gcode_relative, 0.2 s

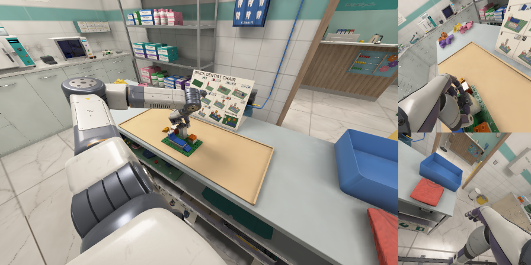R 350 -486 307, 0 0 -100, 100 0 0, 96, tips 15 -12 123, 21 106 124, 4 106 125, -13 107 122, -28 104 102. L 395 575 95, 14 4 -99, 25 -97 0, 16, tips 17 -25 107, 18 -67 108, 6 -45 62, -10 -43 56, -22 -42 51. Base. Head 52 39. Camera 103 67 518, 48 61 -63, 78 -62 0

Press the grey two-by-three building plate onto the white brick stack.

T2 G91 G1 X0.5 Y0.7 Z-0.5 A0.0 B0.0 C0.0 S0.1
